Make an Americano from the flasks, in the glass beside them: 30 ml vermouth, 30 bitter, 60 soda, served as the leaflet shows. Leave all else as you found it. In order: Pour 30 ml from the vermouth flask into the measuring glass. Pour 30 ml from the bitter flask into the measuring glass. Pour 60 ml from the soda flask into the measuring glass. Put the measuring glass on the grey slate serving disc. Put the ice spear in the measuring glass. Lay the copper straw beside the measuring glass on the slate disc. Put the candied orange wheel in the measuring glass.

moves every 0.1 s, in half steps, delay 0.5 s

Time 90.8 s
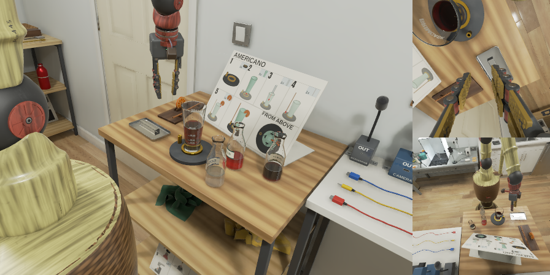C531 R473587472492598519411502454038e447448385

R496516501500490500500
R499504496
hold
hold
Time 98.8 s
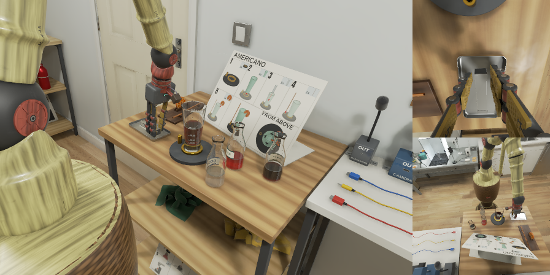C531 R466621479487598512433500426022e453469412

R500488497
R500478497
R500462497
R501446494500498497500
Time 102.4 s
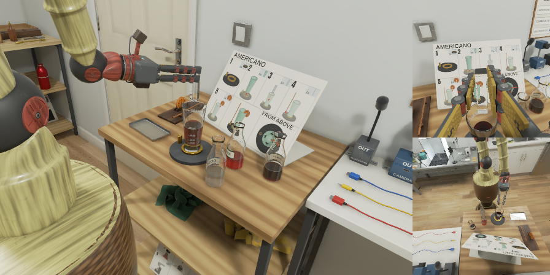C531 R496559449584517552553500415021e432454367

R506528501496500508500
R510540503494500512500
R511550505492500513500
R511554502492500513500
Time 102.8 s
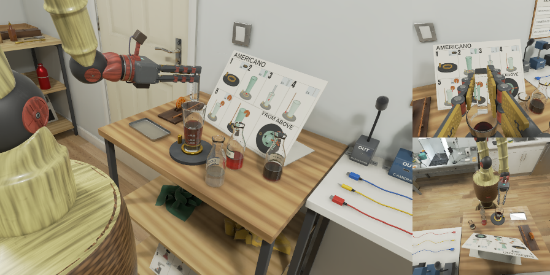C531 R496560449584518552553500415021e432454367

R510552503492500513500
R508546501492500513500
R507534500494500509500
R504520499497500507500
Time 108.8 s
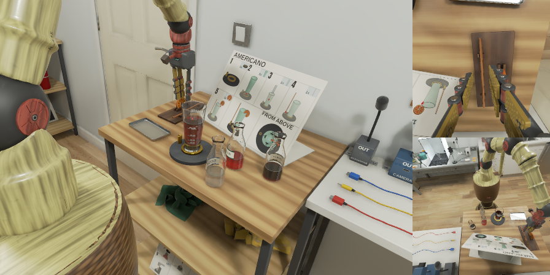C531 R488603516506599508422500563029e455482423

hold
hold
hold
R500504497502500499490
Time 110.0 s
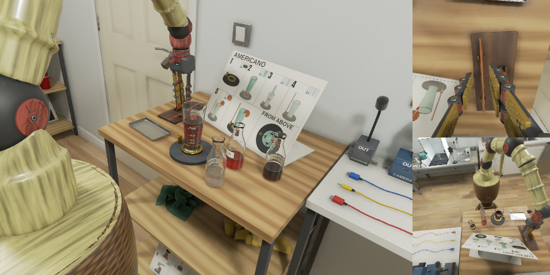C531 R488611517506599508422500562028e456486426

R502508499
hold
hold
hold
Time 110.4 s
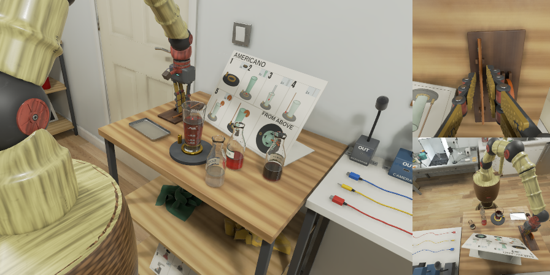C531 R489619517507599508422500562019e457491429

R499500496
hold
R500502497
hold
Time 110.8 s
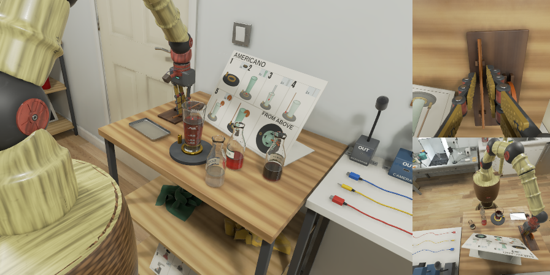C531 R489621518507599508422500562019e457492429

hold
R500498497500500500481
R500496497
hold
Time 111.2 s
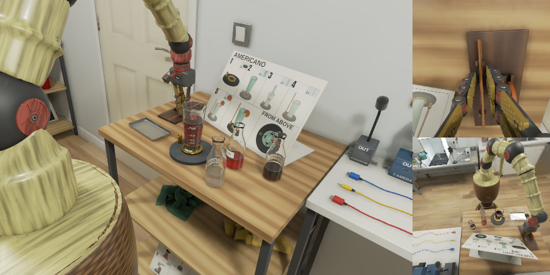C531 R489621518506599509422500562019e457492429

hold
R499494496
hold
hold
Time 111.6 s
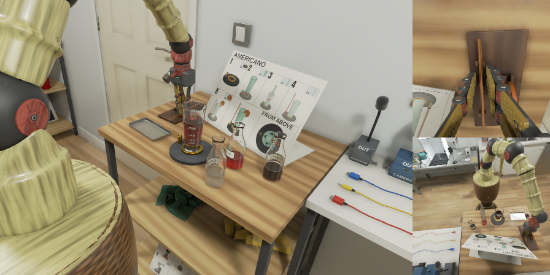C531 R489621518506599508422500562019e457492429

hold
R500488497
R500478497
R500460497
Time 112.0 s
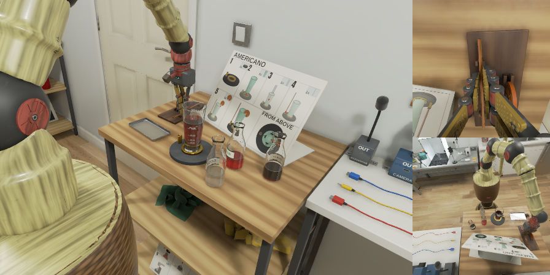C531 R489620518506599508422500562005e457492429

R500446493497498500500
R498438480485488496500
R495438462468476494500
R494446450457466492500
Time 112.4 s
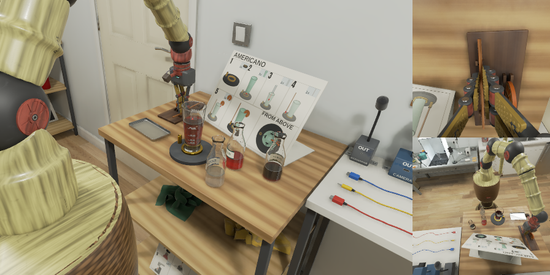C531 R489619518506599508422500562005e457491429

R495454442450462489500
R495460439447462489500
R495456439447460489500
R494456438447460489500
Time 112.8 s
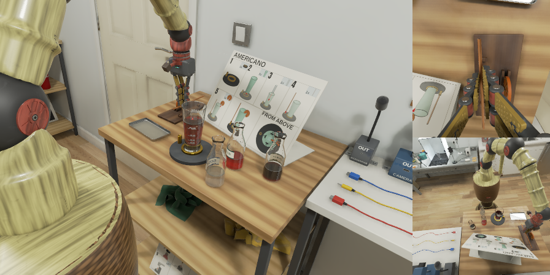C531 R488606512509599495415510552005e455486427

R496456436446460487500
R496456436446460487500
R495458439446460487500
R495456439447460489500
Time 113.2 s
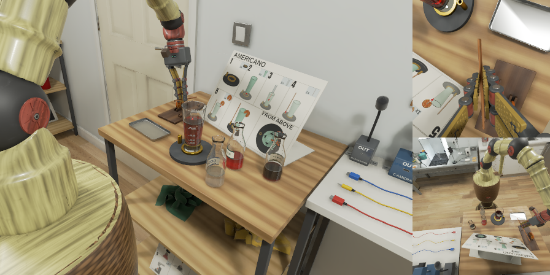C531 R487598501522591465406530518005e450488432

R495456439447460489500
R495454439447460489500
R494456440446460487500
R495456442448460486500
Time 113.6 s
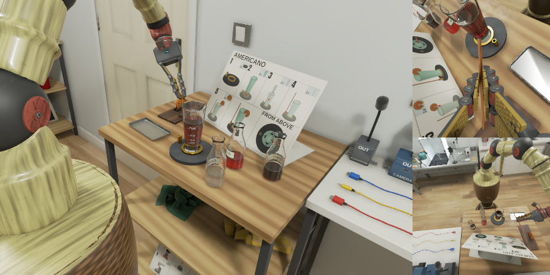C531 R486589488543571444410537478005e443489435

R495456442449462488500
R495456442447462489500
R494460445449462488500
R494482455459470491500
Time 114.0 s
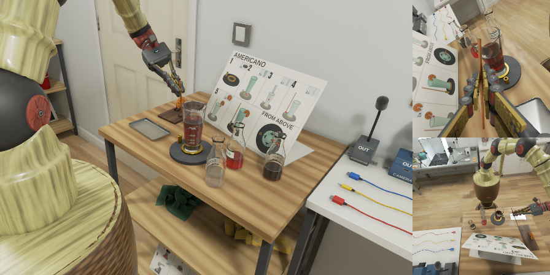C531 R485581476565544438425529441005e435488434

R496506468471478494500
R500518483485490496500
R500518493
R500508497
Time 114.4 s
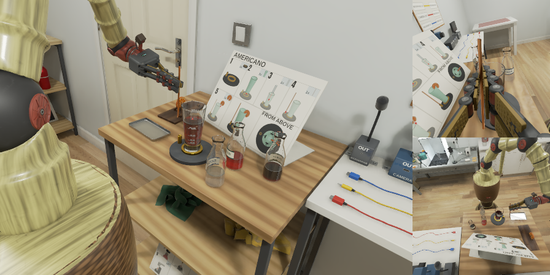C531 R484573466582520447444511418005e428484430

hold
hold
hold
R500502497
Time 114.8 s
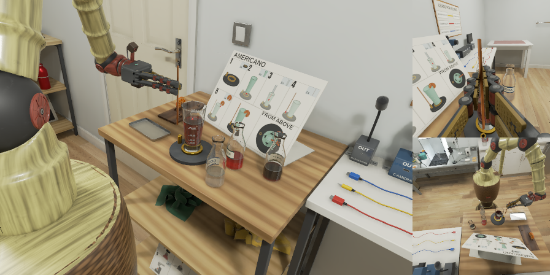C531 R484577462587510453452501412005e425486431

R502508499
R503516498
R503520498499498498500
R502520496
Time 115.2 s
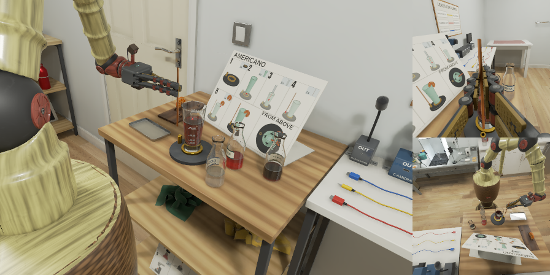C531 R484576462587510453452501412005e425486431

R502516496
R503510498
R503506498
hold
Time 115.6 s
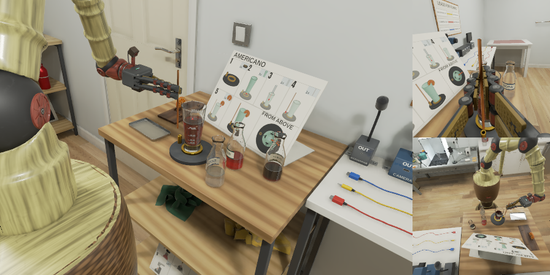C531 R484580462588510453452501412005e425489432

R502500496
R501500494
R501500494
R502500496
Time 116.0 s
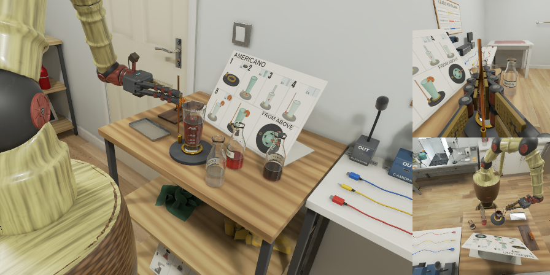C531 R485583463588509453453501412005e426491434

R504500495
R504500495
R502500496
R502500496
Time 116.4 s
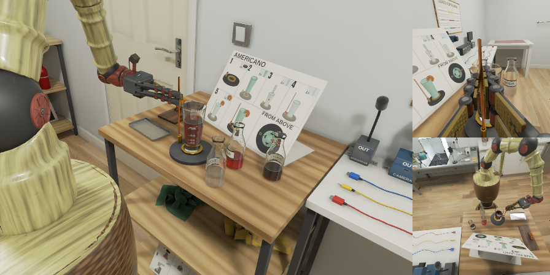C531 R485584462588509453453501412005e426492434

R502500496
R500502497
R499502498
R499502498
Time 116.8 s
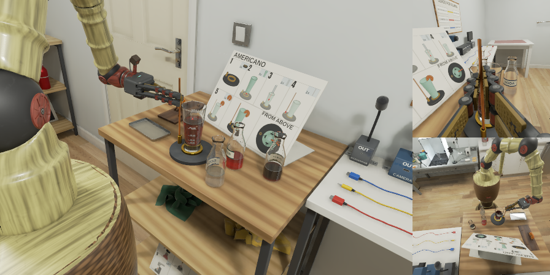C531 R485585462588509453453501412005e426492434

R498502497
hold
hold
R500496497
